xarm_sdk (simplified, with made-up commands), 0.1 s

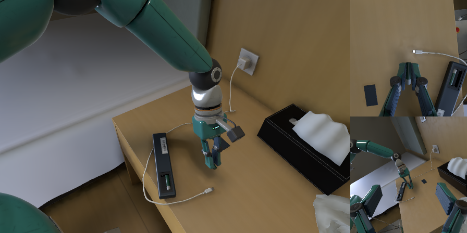R 579 -258 844, 23 97 -8, 88 -24 -41, 96. L 567 82 604, -7 -40 -91, -99 16 1, 9. Camera 316 -91 1058, 41 57 -71, 82 -57 2
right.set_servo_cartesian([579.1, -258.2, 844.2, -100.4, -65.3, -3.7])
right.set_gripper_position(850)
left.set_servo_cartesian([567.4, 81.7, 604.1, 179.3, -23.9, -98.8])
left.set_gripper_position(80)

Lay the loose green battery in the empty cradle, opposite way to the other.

right.set_servo_cartesian([578.9, -258.1, 844.5, -100.5, -65.3, -3.7])
left.set_servo_cartesian([520.8, 96.6, 605.7, 178.5, -23.8, -104.5])
left.set_gripper_position(58)
